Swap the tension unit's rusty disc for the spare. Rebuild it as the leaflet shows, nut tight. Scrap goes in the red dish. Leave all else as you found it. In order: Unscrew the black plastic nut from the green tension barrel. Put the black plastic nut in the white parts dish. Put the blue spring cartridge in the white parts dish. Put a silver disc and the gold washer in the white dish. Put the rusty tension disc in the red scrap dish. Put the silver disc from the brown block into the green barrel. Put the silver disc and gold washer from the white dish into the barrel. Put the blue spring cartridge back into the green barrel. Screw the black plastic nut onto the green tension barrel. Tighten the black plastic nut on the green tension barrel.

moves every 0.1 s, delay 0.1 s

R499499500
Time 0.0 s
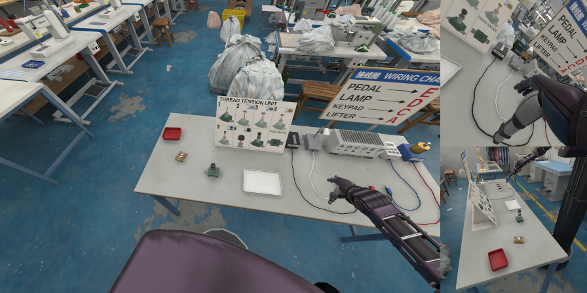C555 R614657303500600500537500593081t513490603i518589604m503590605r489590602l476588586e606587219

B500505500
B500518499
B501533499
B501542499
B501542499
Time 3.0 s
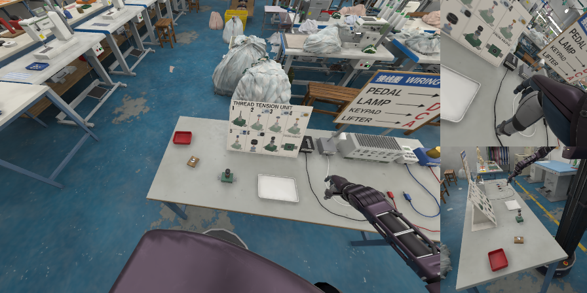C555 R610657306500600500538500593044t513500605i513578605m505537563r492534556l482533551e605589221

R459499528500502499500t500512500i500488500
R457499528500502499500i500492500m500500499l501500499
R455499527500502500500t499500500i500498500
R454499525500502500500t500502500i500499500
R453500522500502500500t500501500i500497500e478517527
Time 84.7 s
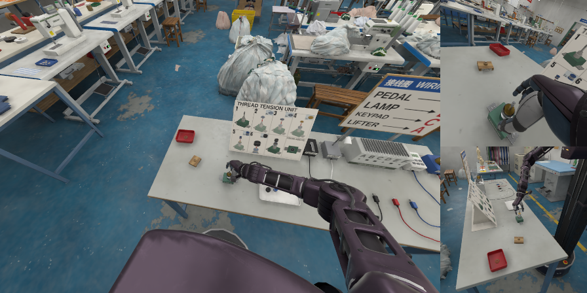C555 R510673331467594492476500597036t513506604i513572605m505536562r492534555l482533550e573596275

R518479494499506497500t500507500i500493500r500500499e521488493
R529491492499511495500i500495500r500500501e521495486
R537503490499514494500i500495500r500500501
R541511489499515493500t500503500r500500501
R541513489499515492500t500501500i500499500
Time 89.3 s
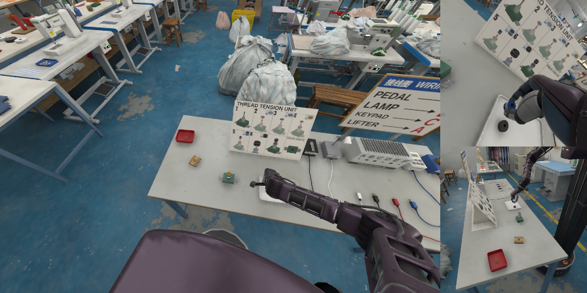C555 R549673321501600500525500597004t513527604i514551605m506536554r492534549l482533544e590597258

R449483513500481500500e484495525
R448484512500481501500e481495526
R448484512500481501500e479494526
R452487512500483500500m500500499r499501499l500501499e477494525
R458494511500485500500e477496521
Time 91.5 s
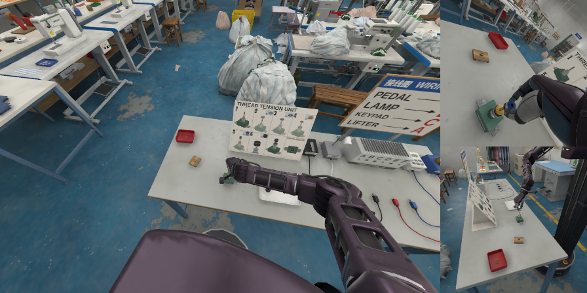C555 R510668331500600500475500597004t513527604i514551605m506537552r491535547l481535543e570596278

R499503499
R499504500
R499504500
R499504500
R499503499
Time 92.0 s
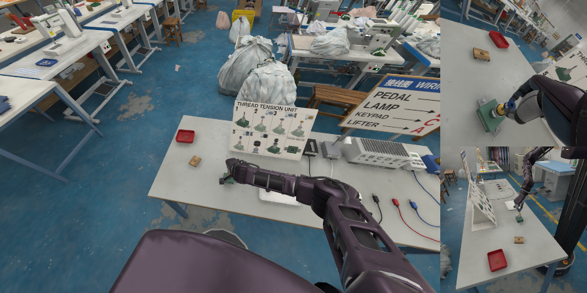C555 R510670331501600500475500597004t513527604i514552605m506537552r491536547l481535543e569597277

R499503499
R500503500
R499503500
R499503499
R499504499
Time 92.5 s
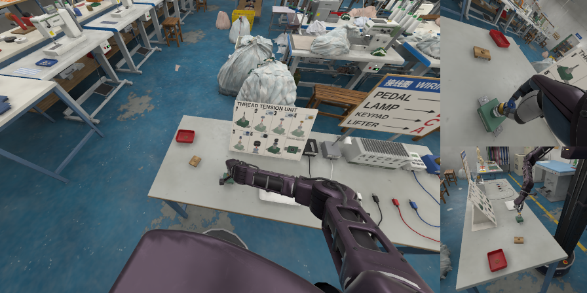C555 R510672331501600500475500597004t514527604i514552605m506537552r491536547l481535543e568598277

R499505500
R499505500
R499504500
hold
hold
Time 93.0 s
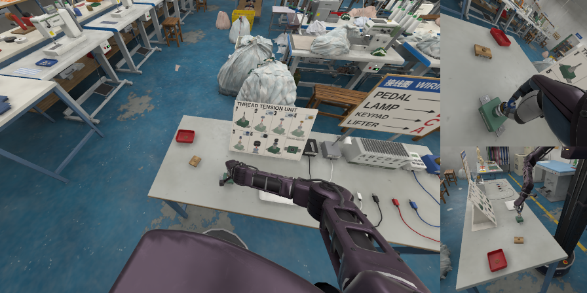C555 R510675331500600500475500597004t514528604i514552605m506537552r491536547l481535543e567600276

hold
Rt501508498i501491498
R500500499500499500500t500501500i500499500
Rt500498500i500502500
Rt500496500i500504500
R499500500t500490500i500510500m500499502r500500501l500500501
R499499500t499489500i499511499m500500505r500499504l501498504
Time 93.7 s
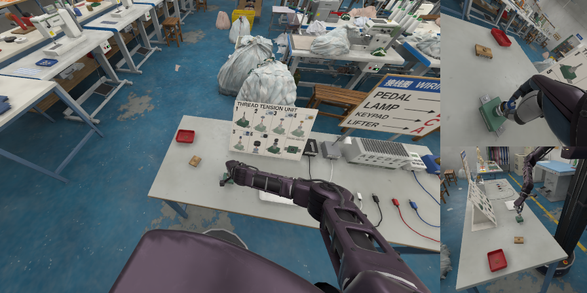C555 R510675330500600500474500597008t514525604i514554606m506537552r491536547l481535543e567600276

R499494500i499507499m500500506r500499503l500499503
R499488499500501500500m500500505r500499505l501498504
R499483499m500500505r500500503l500499503e507490505
R501480499500501500500l501499503
R512483497500505500500r500500502
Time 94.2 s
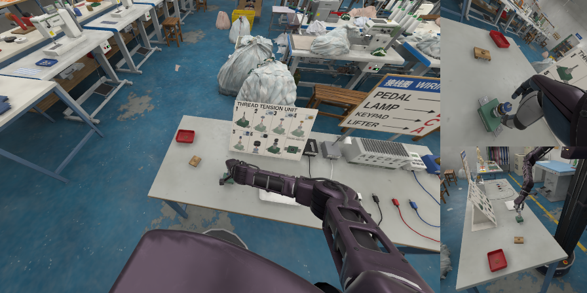C555 R510671330500600500475500597023t513515604i513564605m506537559r491535552l482533547e569597277

R524488493500509500500
R534499489500513500500l500500501
R540509487500516500500r500499501e521505479
R542515487500517500500e519506478
R543517487500517500500e517506477
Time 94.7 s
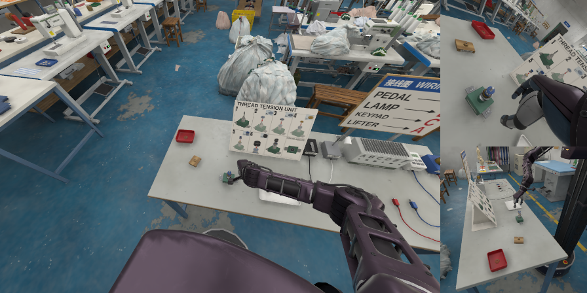C555 R524667327500600500493500600024t513514604i513564605m506537562r491534555l482533550e580596271

R543516488500517500500
R543516487500517499500
R542518487500517499500
R539518488500516500500
R534518490500513500500e506503486
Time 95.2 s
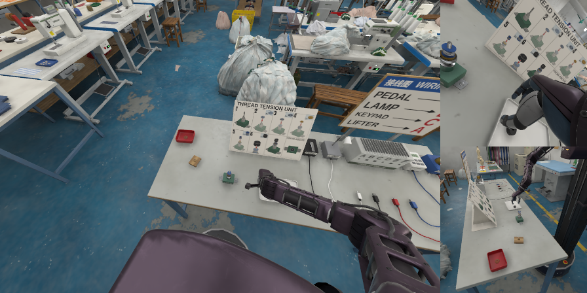C555 R546675320500600500522500597024t513514604i513564605m506537562r491534555l482533550e588600258

R528517492500511499500e503503491
R516517495500507499500e498505495
R506515497
R500509499
R499503500500500500500
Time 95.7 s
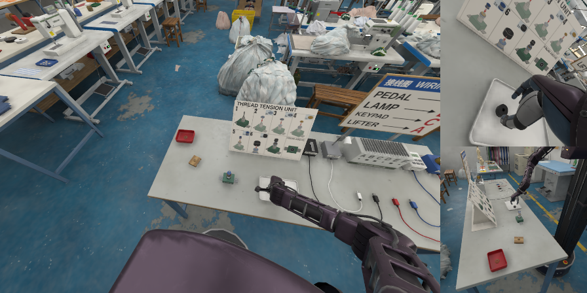C555 R561685316500600500541500591024t513514604i513564605m506537562r491534555l482533550e588602253

hold
hold
R499505500
R498511499
R497512499
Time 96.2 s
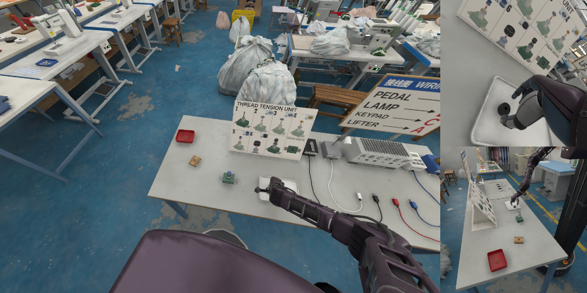C555 R561687316500600500541500591024t513514604i513564605m506537562r491534555l482533550e587603253

R498510500
R499505500
hold
hold
hold
Rt500505500i500496500
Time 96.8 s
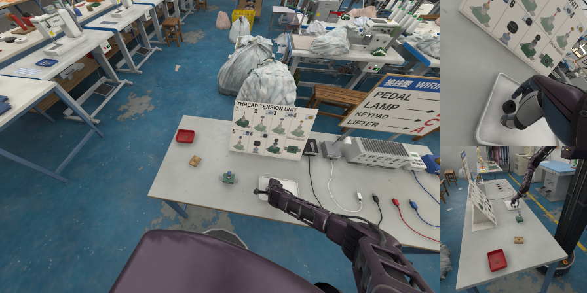C555 R560691316500600500541500591024t513514604i513564605m506537562r491534555l482533550e585605253

hold
Rt500505500i500496500
Rt500504500i500496500
Rt500504500i500496500
Rt500504500i500496500
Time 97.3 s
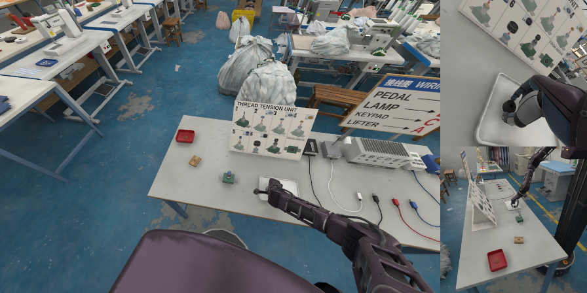C555 R561691316500600500541500591015t513520604i513559605m506537562r491534555l482533550e585605253

Rt500504500i500496500
Rt500504500i500496500
Rt500503499i501497499
Rt501509497i502491497m500500499r500500498l500500498
Rt501516495i502485495m500500497l501500498
Rt501517495i502484495r500500497
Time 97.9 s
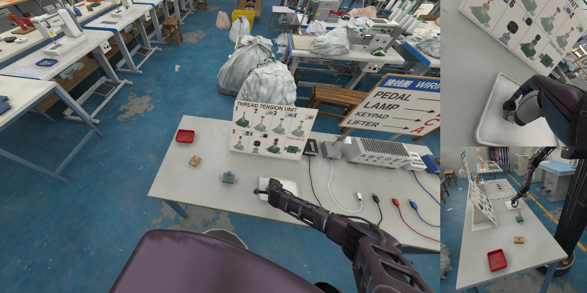C555 R561691316500600500541500591010t513523604i513555605m506537562r491534555l482533550e585605253

R499495500m500500497l501501498
R499487500m500500497r500500498l501500498
R494477502500498500500r500500498l500500498
R485469505500494500500m500500497r500500498l500500498e511486506
R474469507500490500500e506487512
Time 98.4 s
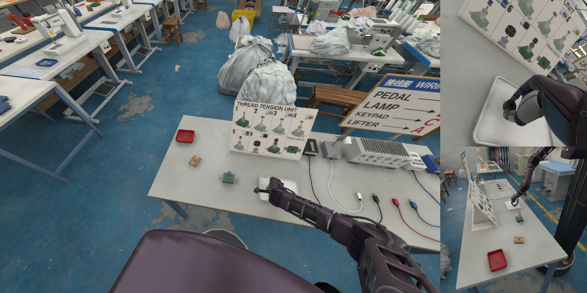C555 R560686316500600500540500592009t513524604i513555605m506537557r492534551l483533546e587603253

R463474510500487500500m500500498r500500498l500500498e498491516
R456478513500484500500m500500498r500501498l500501498e492494520
R455482513500483500500e489495522
R455483514500483500500
R455483513499483500500
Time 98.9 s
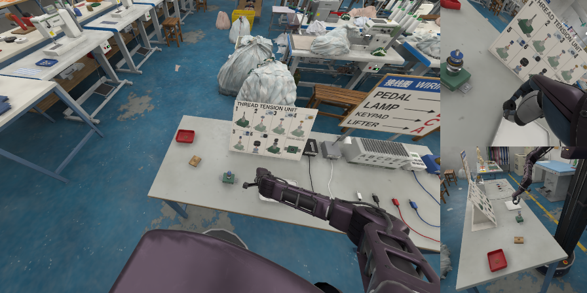C555 R541672322500600500516500599009t513524604i513555605m506537554r492534548l482534544e586598262

R455483513500483500500m500501499r500501499l500501499
R455484513500483500500e481491526
R459488512500485500500e481491524
R465494510500487500500e480495519
R474501507500490500500
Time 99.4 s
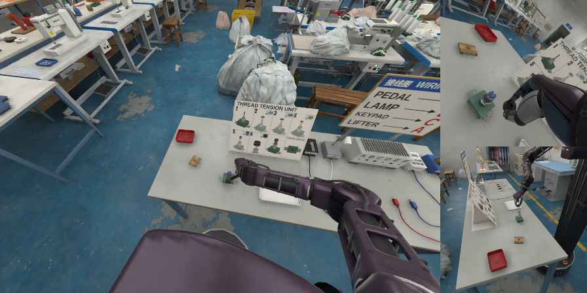C555 R517664329501600500485500599009t513524604i513555605m506538552r492535547l482535543e576595275

R485507504500494500500
R493508501
R497504500
hold
hold
